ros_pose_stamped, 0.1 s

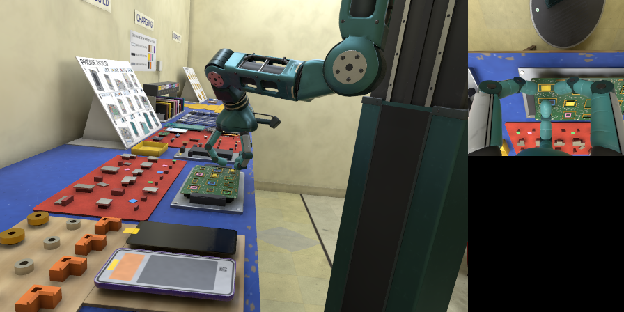R 179 -245 35, 0 0 -100, 81 58 0, 29, tips 0 -23 136, 20 12 136, -20 11 137. Base. Camera 474 457 262, -38 -89 -25, -93 37 9
pose: {position: {x: 0.1791, y: -0.2448, z: 0.0348}, orientation: {x: 0.456, y: 0.890, z: 0.000, w: 0.000}}
gripper: {position: 0.0293}
thumb: {thumb_x: 0.0000, thumb_y: -0.0228, thumb_z: 0.1362}
index: {index_x: 0.0202, index_y: 0.0117, index_z: 0.1363}
middle: {middle_x: -0.0197, middle_y: 0.0114, middle_z: 0.1367}
base: {forward: 0.0000, left: 0.0000, turn_left: 0.000}

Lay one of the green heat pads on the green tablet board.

pose: {position: {x: 0.1836, y: -0.2510, z: 0.0397}, orientation: {x: 0.517, y: 0.856, z: 0.000, w: 0.000}}
gripper: {position: 0.0200}
thumb: {thumb_x: 0.0000, thumb_y: -0.0183, thumb_z: 0.1362}
index: {index_x: 0.0165, index_y: 0.0099, index_z: 0.1363}
middle: {middle_x: -0.0151, middle_y: 0.0086, middle_z: 0.1367}
